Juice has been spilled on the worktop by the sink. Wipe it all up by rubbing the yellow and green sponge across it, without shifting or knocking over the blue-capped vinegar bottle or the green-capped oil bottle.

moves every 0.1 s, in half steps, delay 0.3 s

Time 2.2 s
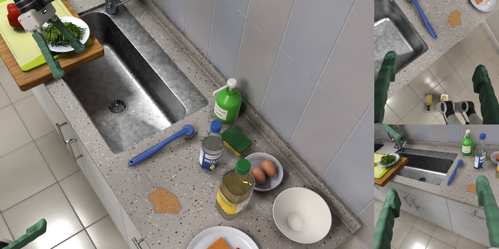C557 R423705333538538584591503458124e393713206 L432720444548580465478472407124e322635487

hold
L512506502501500496500
L530514505501498492500
L555524510505494485500
L579534512508492479500
L595538513508492477500
L603536512508492477500
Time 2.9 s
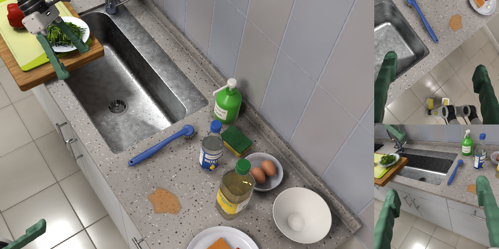C557 R423705333538538584591503458124e393713206 L438723445553578467478475406124e327638491

L606534509510492479500
L609530505510492479500
L609524501509492483500
L610520497508492487500
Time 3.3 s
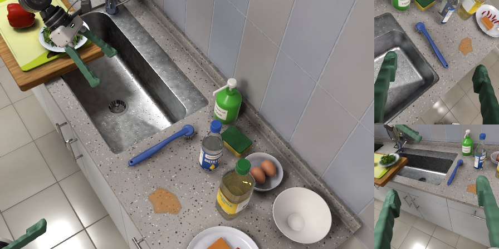C557 R423705333538538584590503458124e393713206 L459731447566570474480484403124e345649499

L600516495508494489500
L587510493505496493500
L576506493505496495500
L572504492505496497500
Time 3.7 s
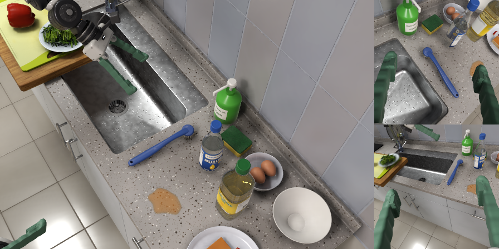C557 R423705333538538584590503457124e393713206 L482736447574565481483491402124e365668504

L570504492504496499500e580622474
L571502488
L582498484504498501500
L591500480506498503500
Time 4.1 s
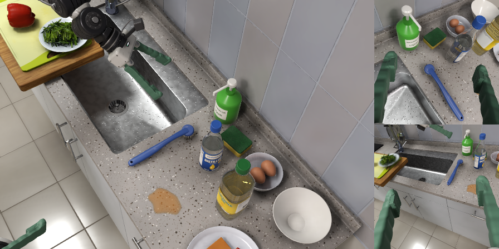C557 R423705333538538584591502458124e393713206 L498737446575564484485494401124e381694502

L602496477506498503500
L606498476507498505500
L603496478507496505500
L600494477506496503500
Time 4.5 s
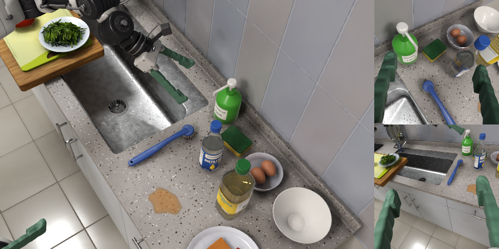C557 R423705333538538584590502458124e393713206 L517737442574566486485496401124e402709490

L587496481504498503500
L565498487504498503500
L541498495
L518498501
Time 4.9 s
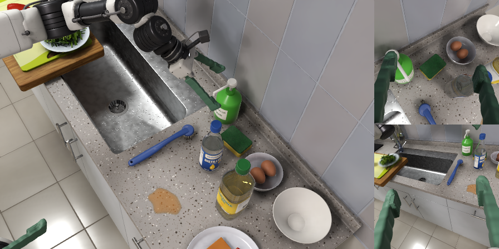C557 R423705333538538584590503458124e393713206 L538736436571569489486499401124e421709473

hold
hold
hold
L500500500
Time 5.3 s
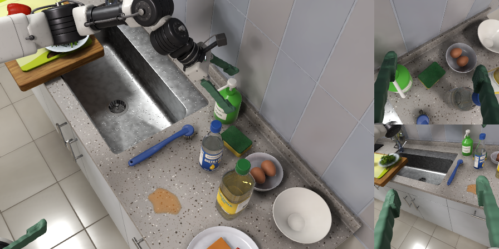C557 R423705333538538584591503458124e393713206 L544736436571570490487500401124e425707468

L502502500500500500490
L508512499
L517528495
L528552493
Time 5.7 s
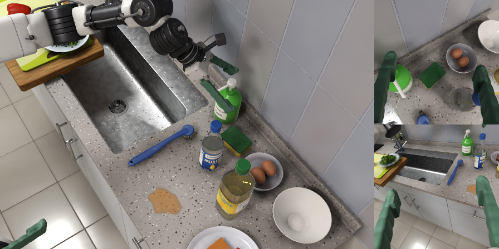C557 R423705333538538584591503458124e393713206 L544736436571570491487500401124e425707469

L538568491
L540580491500498502500
L538588491
L532592493
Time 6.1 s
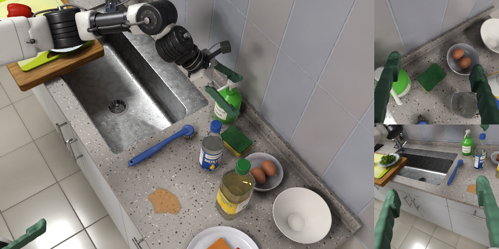C557 R423705333538538584591503458124e393713206 L549746434571570490487500401114e427711465

L523592494
L515588497
L510582500
L506566499
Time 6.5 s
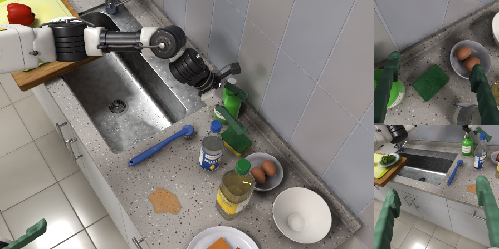C557 R423705333538538584591503458124e393713206 L556765433570571491487499401114e429716458

L502544498
L500522500
L500508500
hold
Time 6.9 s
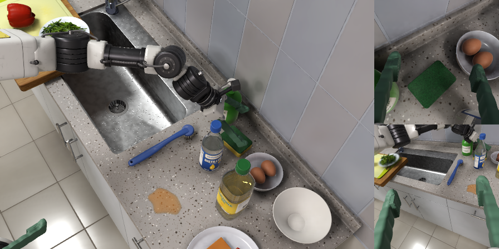C557 R423705333538538584591503458124e393713206 L558779432570571491487500401114e429721455

hold
L500518500
L500538500
L500560500
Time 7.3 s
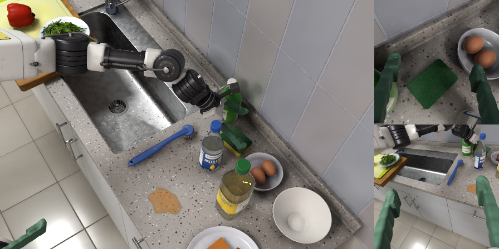C557 R423705333538538584591503458124e393713206 L558780432570570491487500401114e429722454

L500570502
L500562500
L500542498
L500522500502500500500
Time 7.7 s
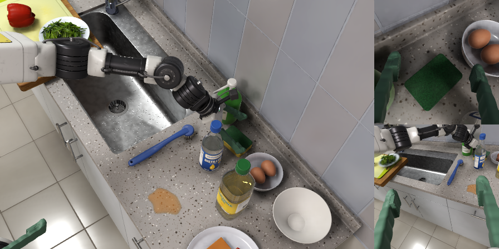C557 R423705333538538584591503458124e393713206 L558792433570571491487500401114e429725451

hold
L500500502500500500500
L500500502500500500460
L500500500500500500460
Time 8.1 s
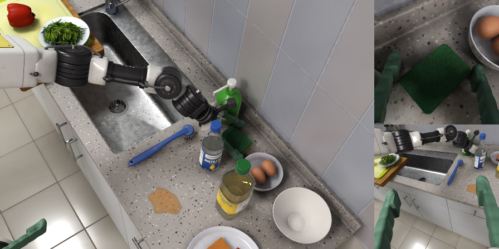C557 R423705333538538584591503458124e393713206 L558798432570571491487500401114e430727448

L500500498500500500460
hold
L500500500500500500460
L500500502500500500490
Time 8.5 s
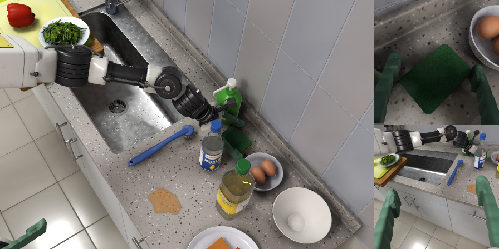C557 R423705333538538584591503458124e393713206 L558798432570571491487500401104e430727448

L500500502500500500490
L500502500500500500490
L500502500500500500490
hold
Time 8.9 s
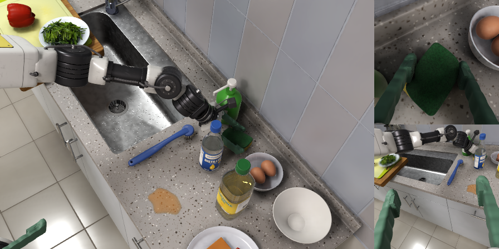C557 R423705333538538584591503458124e393713206 L558798432570571491487500401065e430727448

L500502500500500500497
hold
hold
hold
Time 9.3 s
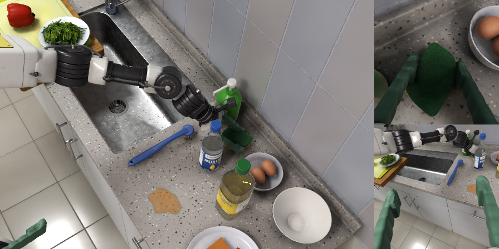C557 R423705333538538584591503458124e393713206 L558798432570571491487500401055e430727448

hold
hold
hold
hold
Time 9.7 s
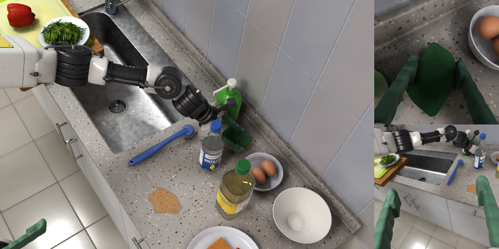C557 R423705333538538584591503458124e393713206 L558798432570571491487500401055e430727448

hold
hold
hold
hold
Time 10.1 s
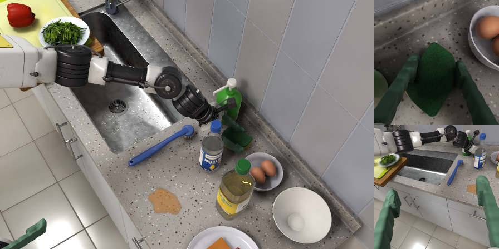C557 R423705333538538584591503458124e393713206 L558798432570571491487500401055e430727448

hold
hold
hold
hold
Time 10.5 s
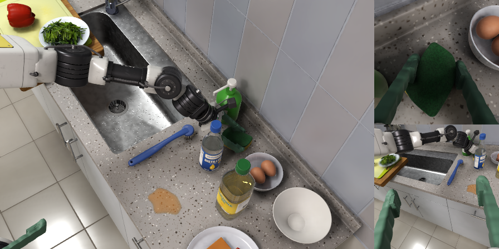C557 R423705333538538584591503458124e393713206 L558798432570571491487500401055e430727448

hold
hold
hold
hold
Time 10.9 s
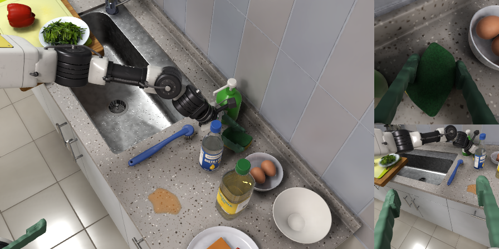C557 R423705333538538584591503458124e393713206 L558798432570571491487500401055e430727448

hold
hold
hold
L500480500
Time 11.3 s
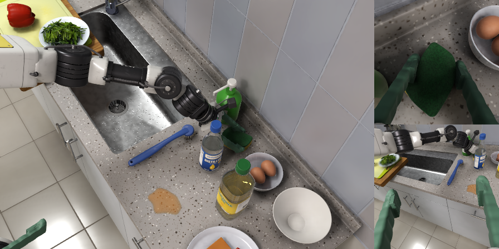C557 R423705333538538584591503458124e393713206 L558798432570571491487500401055e430727448

L496458501
L483436505
L462428508
L437446511500500502500
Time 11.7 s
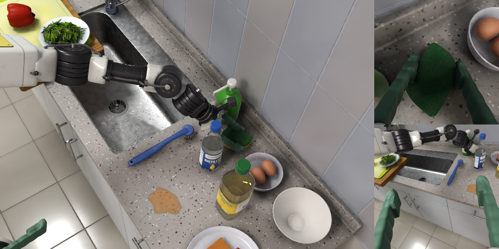C557 R423705333538538584591503458124e393713206 L558794432570571491487500401055e429726451

L418472514e440510577
L404492515499502504500e431512577
L396496514
L394498502
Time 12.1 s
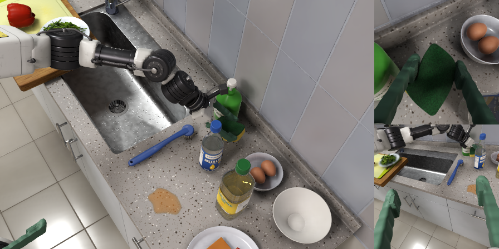C557 R423705333538538584591503458124e393713206 L545783435570571492488500401055e419726466

L396498482500504502500
L409502453
L425504428500504502500
L443506409500506502500
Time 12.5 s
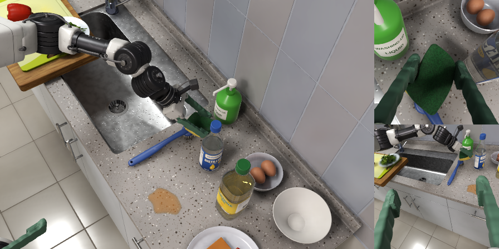C557 R423704333538538584591503458124e393713206 L523782435569572491486501401055e404726481

L459506397498506500500
L470506393498506500500
L474506392
L479516401500504498500
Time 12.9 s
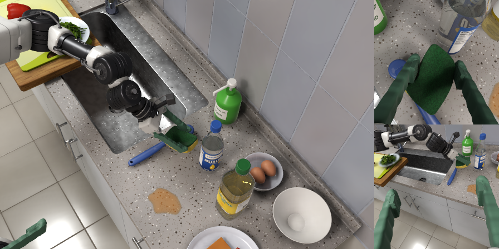C557 R423705333538538584591503458124e393713206 L510782417569572488483500401055e403729481

L481532413500504498500
L486540443
L493542472498502500500
L499530494
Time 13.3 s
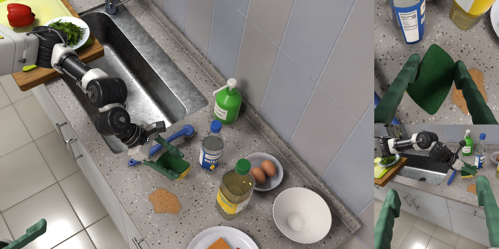C557 R423705333538538584591503458124e393713206 L505786396569571486480501402055e408737471

hold
L500500500
hold
hold
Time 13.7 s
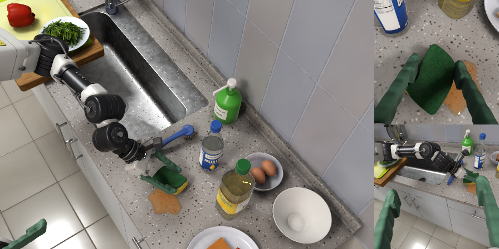C557 R423705333538538584591503458124e393713206 L504792392569571485479500402055e407740469

L500518500
L498532500
L494532491
L485524481
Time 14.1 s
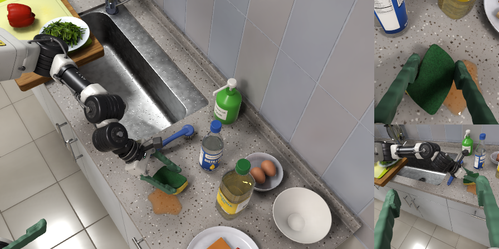C557 R423705333538538584591503458124e393713206 L504794392569571485479500402055e406740469

L472514465
L458508448
L454506439502500502500
L456504439
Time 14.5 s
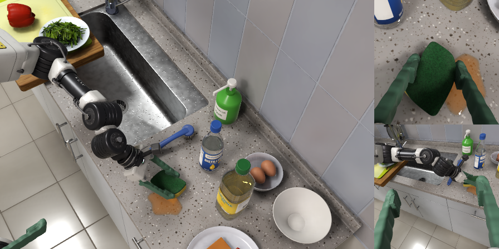C557 R423705333538538584591503458124e393713206 L501798388569571485479500402055e405743468

L466504439
L483504446
L511504470
L537504498498500500500
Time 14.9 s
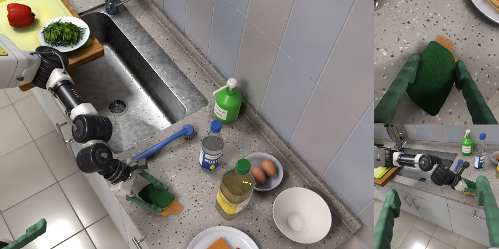C557 R423705333538538584591503458124e393713206 L493798376569571486480500402055e406748461

L548502527
L548502549
L548502559500500498500
L549502555
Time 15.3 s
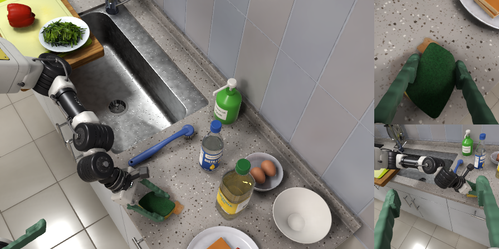C557 R423705332538538584591503458124e393713206 L498799374569571485480500402055e409748458

L546502526500500498500
L541500495
L514502464
L483502448
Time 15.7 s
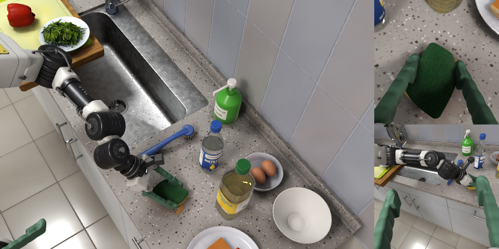C557 R423704333538538584591502458124e393713206 L508799384570570485479500402055e410744462

L461502442
L456502441
L460500448
L467496460500500502500
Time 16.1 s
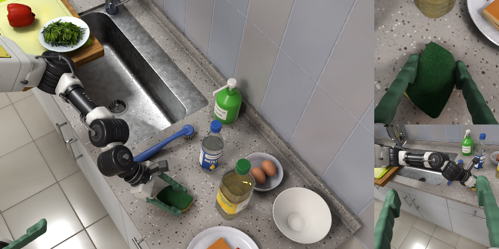C557 R423705333538538584591503458124e393713206 L506799375570570485480500402055e412746456

L480478486
L491460517
L497456550
L497464577500500500500
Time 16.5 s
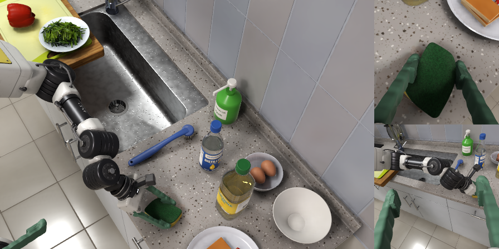C557 R423705333538538584591503458124e393713206 L499797367569571485480500402055e412750452

L497468595
L496472603500500500500
L495474607
L493476606500500500500
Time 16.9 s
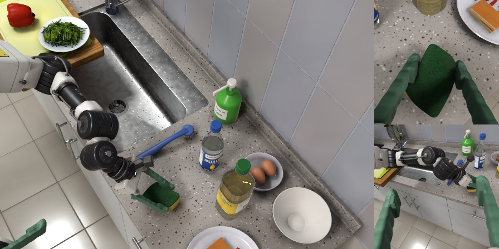C557 R423705333538538584591503458124e393713206 L498788382570570485479500402055e407746462

L496474603
L498478593
L497482573
L497488550500500498500
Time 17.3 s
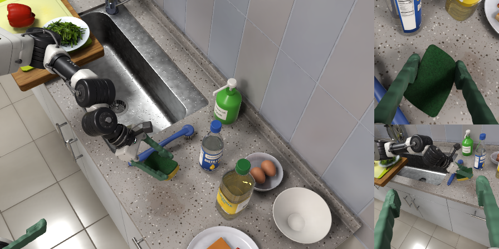C557 R423705333538538584591503458124e393713206 L497783405570570485480500402055e399736479

L499494526
hold
hold
hold
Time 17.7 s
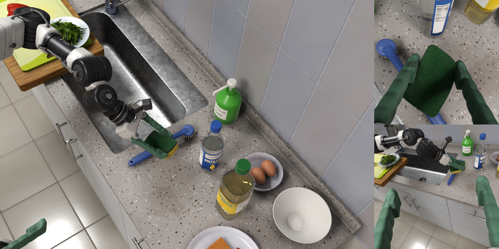C557 R423705333538538584591503458124e393713206 L497780416570569485479500402055e393729487

hold
L514500515500498500500
L533500532500496502500
L554500550500494502500
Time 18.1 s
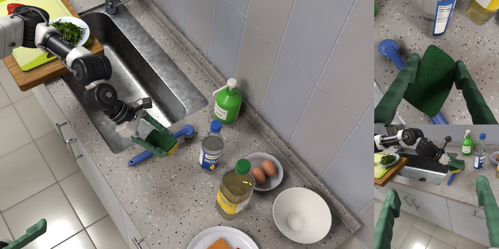C557 R423705333538538584591503458124e393713206 L497780416570569485480500402055e393729487

L568500563500494502500
L580502567500494502500
L590502563502492500500
L600506546
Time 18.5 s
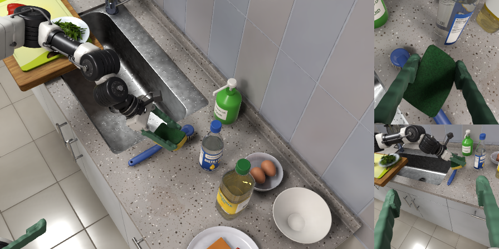C557 R423705333538538584591503458124e393713206 L507780426570570488483500401055e396728486

L605508525500496500500
L609510505
L607510491
L600514483
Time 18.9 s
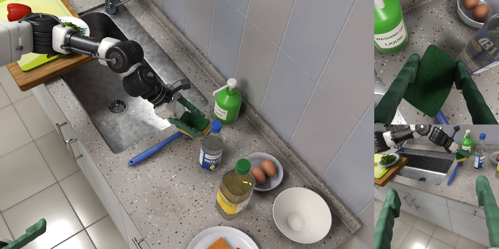C557 R423705333538538584590502458124e393713206 L528781436570571490487499401055e407729477

L592518484502498498500
L575534487
L557554490
L533562496
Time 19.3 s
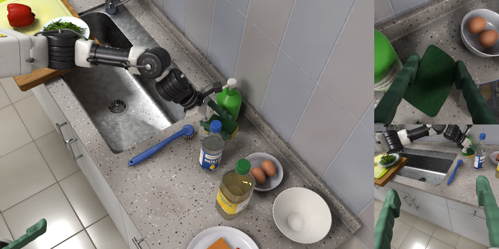C557 R423705333538538584590503457124e393713206 L550785434570571490487499401055e423728460

L514554498
L504534501
L498516500
hold
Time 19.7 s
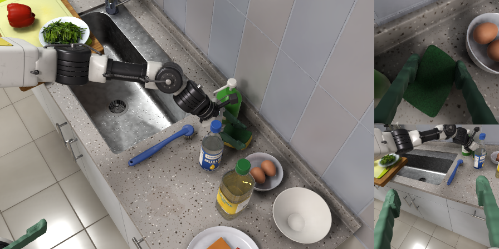C557 R423705333538538584591503458124e393713206 L559796433570571491488500401055e430728448

hold
L500502500500500500540
L500502500500500500540
L500502500500500500540
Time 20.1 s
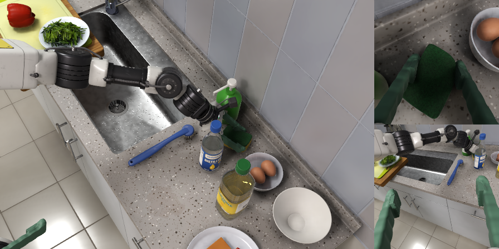C557 R423705333538538584591503458124e393713206 L559798433570571491488500401055e430728447

L500502500500500500540
L500500500500500500538
hold
hold
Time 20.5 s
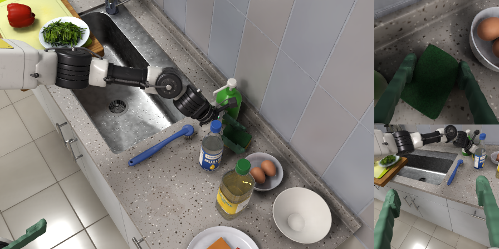C557 R423705333538538584591503458124e393713206 L559798433570571491488500401079e430728447

hold
hold
L500488500
L500468500
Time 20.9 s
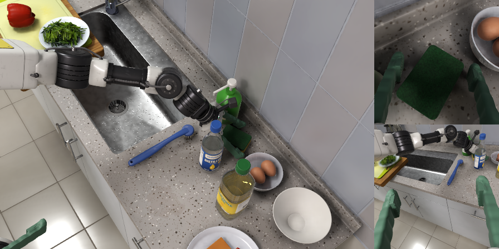C557 R423705333538538584591503458124e393713206 L559798433570571491488500401104e430728447

L502442500
L502416500
L500402500e500472522
L500394500
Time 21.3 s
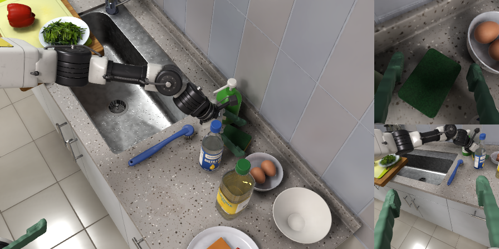C557 R423705333538538584591503458124e393713206 L559791433570571491488500401104e429727450

L496394501
L487394504
L472400507500498500500
L456404510
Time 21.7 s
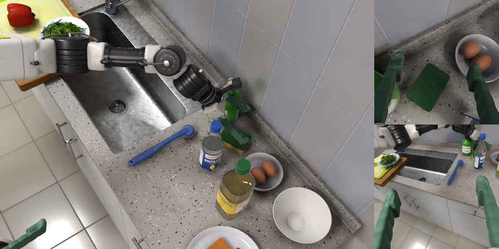C557 R423705333538538584591503458124e393713206 L558769433570570492488500401104e430720455

L439416514498498500500
L428426518498496498500
L421436521
L422442519500498500500
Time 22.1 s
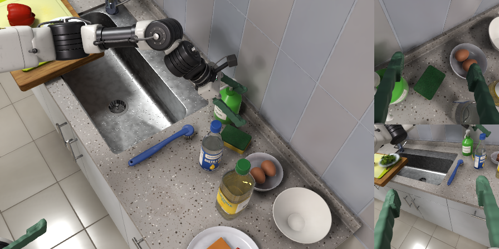C557 R423705333538538584591503458124e393713206 L549748435571570493490500401104e426715464

L434454515500498500500
L451470512498498500500e476480534
L473484505e486480522
L489494502500500502500e497488508
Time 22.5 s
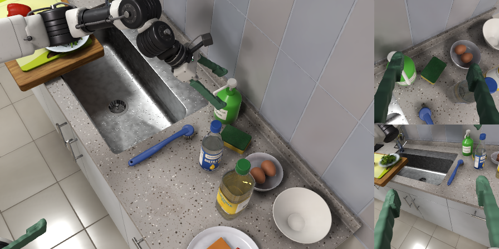C557 R423704333538538584591503458124e393713206 L533735439573568495492501400104e419713474

hold
hold
hold
hold
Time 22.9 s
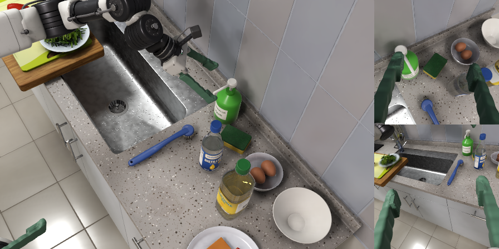C557 R423705333538538584591503458124e393713206 L530733440573568495493500400104e416710477

hold
hold
hold
hold
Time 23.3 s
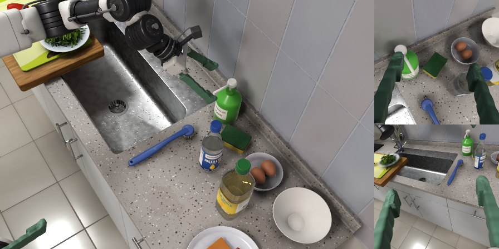C557 R423705333538538584591503458124e393713206 L530733440573568495493500400104e417710477

hold
hold
hold
hold
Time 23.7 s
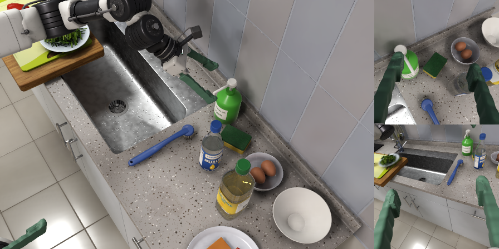C557 R423705333538538584591503458124e393713206 L530733440573568495493500400104e417710477

hold
hold
hold
hold
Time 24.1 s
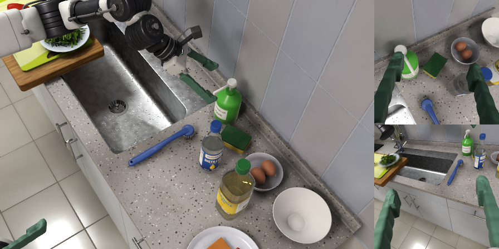C557 R423705333538538584591503458124e393713206 L530733440573568495493500400104e417710477

hold
hold
hold
hold
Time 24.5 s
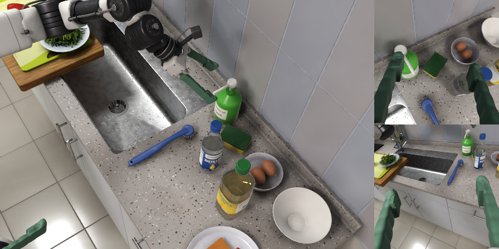C557 R423705333538538584591503458124e393713206 L530733440573568495493500400104e417710477

done
